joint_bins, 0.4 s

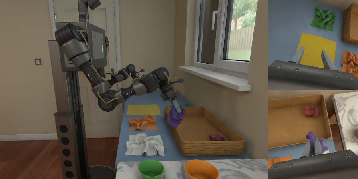R joints 25 -1 5 97 -42 -95 24, 620 -239 998, 47 -4 -88, 16 -98 13, 10. L joints -8 -7 16 136 10 -96 -20, 403 343 986, 52 8 -85, 14 -99 0, 58. Torso joints 895. Base. Camera 490 -1076 1299, -12 97 -22, 99 11 -2

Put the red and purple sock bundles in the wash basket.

157 145 125 72 137 155 122 13 128 128 128 128 128 128 127 135 128 128 128 128
